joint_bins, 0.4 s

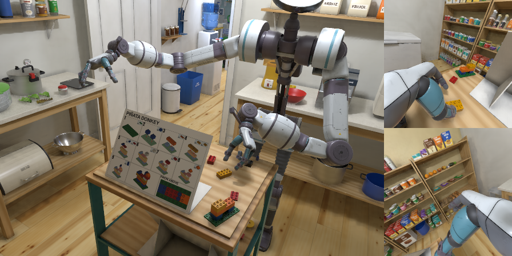R joints 14 65 21 88 83 -52 45, 680 -692 1201, 52 62 -59, 77 -64 0, 119, tips 21 -14 152, 30 130 154, 6 130 155. L joints 41 21 -66 121 -19 -109 135, 569 -29 941, 59 -30 -75, -45 -89 0, 33, tips 22 -21 153, 21 -95 155, 9 -54 92. Torso joints 547. Base. Camera 1573 311 1628, -78 -43 -45, -51 86 6

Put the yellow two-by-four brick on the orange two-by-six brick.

127 128 129 128 128 128 128 255 128 128 128 128 128 128 128 128 128 125 127 124 121 125 133 133 72 128 128 128 128 128 128 128 128 128 128 128 128 128
